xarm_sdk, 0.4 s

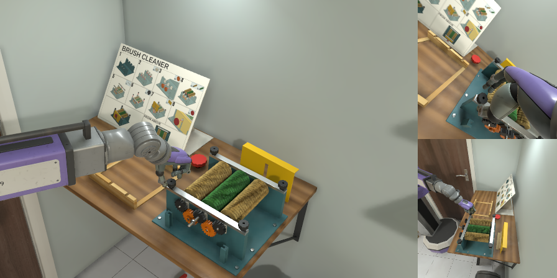R 647 -197 148, 0 0 -100, 100 0 0, 36, tips 15 22 122, 24 73 123, 6 73 123, -8 32 78, -18 32 70. Base. Camera -41 -810 955, 66 47 -59, 61 -79 5
arm.set_servo_cartesian([647.0, -197.3, 148.0, -180.0, 0.1, 89.8])
arm.set_gripper_position(332)
arm.move_thumb(14.6, 21.7, 122.0)
arm.move_index(23.9, 73.0, 123.1)
arm.move_middle(6.1, 73.1, 122.9)
arm.move_ring(-8.5, 31.6, 78.5)
arm.move_little(-18.0, 32.2, 70.1)
base.move(0.0, 0.0, 0.0)

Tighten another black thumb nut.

arm.set_servo_cartesian([647.3, -197.9, 137.1, -180.0, 0.1, 89.8])
arm.set_gripper_position(335)
arm.move_thumb(14.8, 21.9, 122.0)
arm.move_index(23.2, 72.9, 122.7)
arm.move_middle(6.1, 73.0, 122.9)
arm.move_ring(-8.6, 30.8, 77.2)
arm.move_little(-17.6, 32.7, 70.7)
